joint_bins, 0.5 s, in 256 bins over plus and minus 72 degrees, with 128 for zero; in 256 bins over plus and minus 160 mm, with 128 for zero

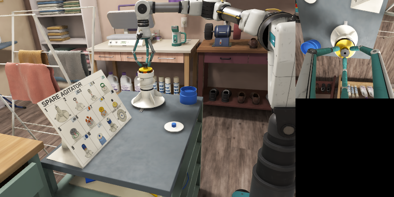R joints 112 49 -104 68 -80 92 -136, 650 -333 239, 2 0 -100, 90 -44 2, 38, tips 0 -26 199, 22 13 199, -23 13 199. Torso joints 288. Base. Camera 214 843 586, 32 -86 -41, -95 -32 -7

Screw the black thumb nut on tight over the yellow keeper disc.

129 128 127 129 129 127 102 35 128 133 128 123 125 128 133 126 128 127 128 128 128
